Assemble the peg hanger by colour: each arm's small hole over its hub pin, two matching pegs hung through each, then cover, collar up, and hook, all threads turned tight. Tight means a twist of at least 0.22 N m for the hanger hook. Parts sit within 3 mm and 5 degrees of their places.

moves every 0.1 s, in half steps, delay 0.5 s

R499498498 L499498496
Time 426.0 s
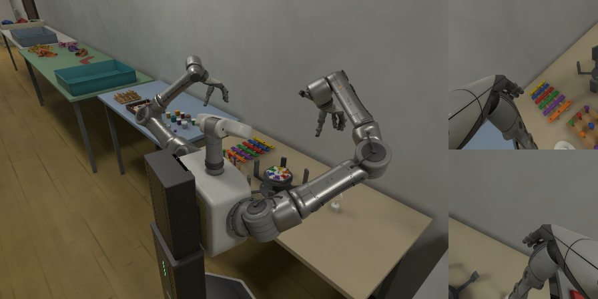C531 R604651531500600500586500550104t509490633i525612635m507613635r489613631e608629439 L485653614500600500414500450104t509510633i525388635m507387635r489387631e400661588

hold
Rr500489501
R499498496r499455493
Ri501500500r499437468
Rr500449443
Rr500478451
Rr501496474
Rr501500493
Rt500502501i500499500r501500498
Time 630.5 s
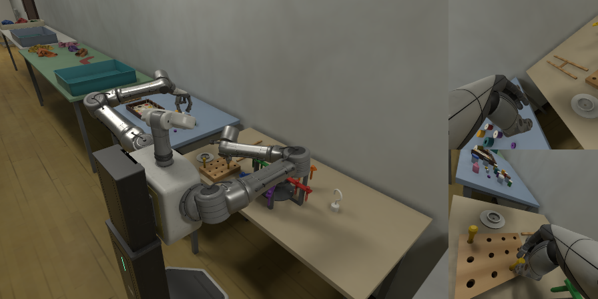C531 R500716574500600500510500600010t516537635i525563636m506563636r489543568e565663488 L438676641500600500420500440028t515472634i526427636m507427635r489457571e341643585

R499450498
R499428498
R503410497
R509400496e493430486
R527408493500498500500e501436471
R549422486500496500500
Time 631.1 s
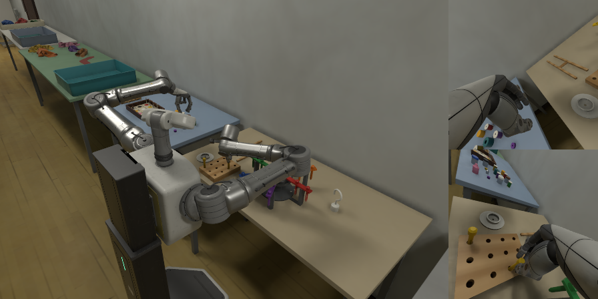C531 R500713573500600500510500600010t516537635i525563636m506563636r489543568e565661488 L438676641500600500420500440028t515472634i526427636m507427635r489457571e341643585

R576450481500496500500
R595474476500496500500
R602490475500494500500
R604496476500494500500
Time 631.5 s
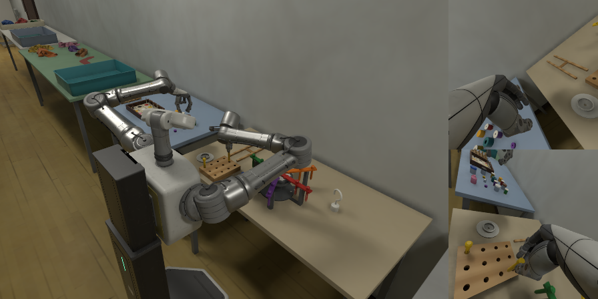C531 R501695573500600500510500599010t516537635i525563636m506563636r489543568e564648486 L438676641500600500420500440028t515472634i526427636m507427635r489457571e341643585

R604498476500496500500
R604500474500496500500
R602500474501496498500
R602498474501496498500
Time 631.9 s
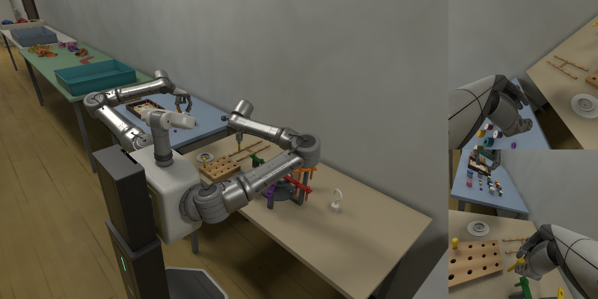C531 R516683570500600500507500600010t516537635i525563636m506563636r489543568e569643473 L438676641500600500420500440028t515472634i526427636m507427635r489457571e341643585

R602498475500494500500e509506459
R599498477498494499500
R584500479
R565502482501498498500
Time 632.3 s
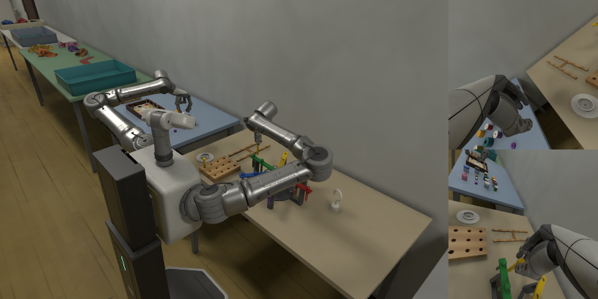C531 R539683565499600500503500600010t516537635i525563636m506563636r489543568e575647459 L438676641500600500420500440028t515472634i526427636m507427635r489457571e341643585

R540508488
R518512494
R505508497
hold
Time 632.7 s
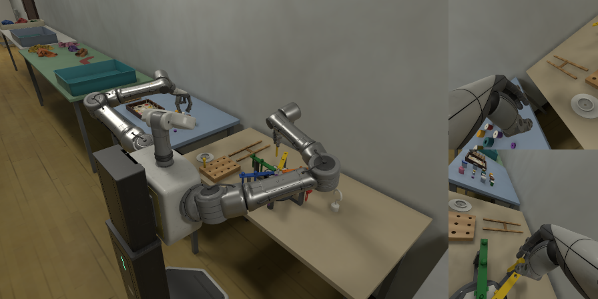C531 R562683561500600500498500600010t516537635i525563636m506563636r489543568e578649449 L438676641500600500420500440028t515472634i526427636m507427635r489457571e341644585

hold
hold
hold
R491504510501498502500
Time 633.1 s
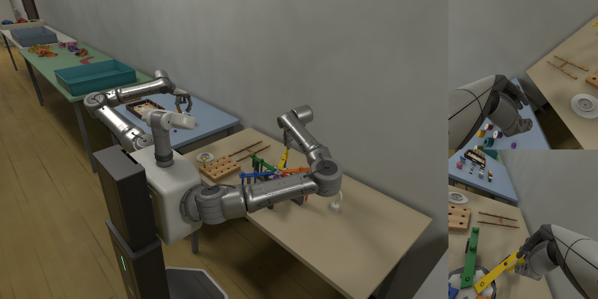C531 R572685559500600500497500600010t516537635i525563636m506563636r489543568e579651447 L438676641500600500420500440028t515472634i526427636m507427635r489457571e341643585

R484510523
R486514521501500502500
R491512512
R495508503
R499504498
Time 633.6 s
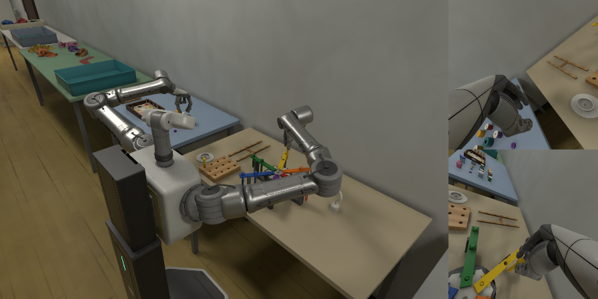C531 R572686559500600500498500600010t516537635i525563636m506563636r489543568e579651447 L438676641500600500420500440028t515472634i526427636m507427635r489457571e341643585

R501506496499500502500
R501508498
R499514498
R499520496
